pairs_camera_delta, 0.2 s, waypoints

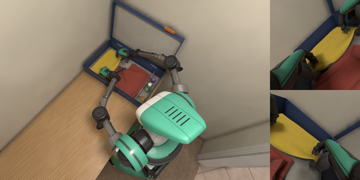R -137 -289 1486, -31 31 90, -78 -62 -6, 24, tips 15 27 124, 23 66 125, 6 67 125, -10 40 66, -21 39 60. L -248 -136 1397, -27 26 92, 63 78 -4, 25, tips 15 -27 124, 24 -67 125, 6 -67 125, -10 -40 66, -22 -40 59. Base. Camera 1265, 14 -43 -89

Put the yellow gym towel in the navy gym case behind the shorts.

R: position x=+1 y=+2 z=+0 grip=+1 thumb thumb_x=+0 thumb_y=+0 thumb_z=+0 index index_x=+0 index_y=+1 index_z=+0 middle middle_x=+0 middle_y=+0 middle_z=+0 ring ring_x=+0 ring_y=+0 ring_z=+0 little little_x=+0 little_y=+0 little_z=+0 | L: position x=+2 y=+1 z=+0 rotation rx=+0.0 ry=+0.0 rz=+0.0 thumb thumb_x=+0 thumb_y=+0 thumb_z=+0 index index_x=+0 index_y=+0 index_z=+0 middle middle_x=+0 middle_y=+0 middle_z=+0 ring ring_x=+0 ring_y=+0 ring_z=+0 little little_x=+0 little_y=+0 little_z=-1 | base forward=+0 left=+0 turn_left=+0.0
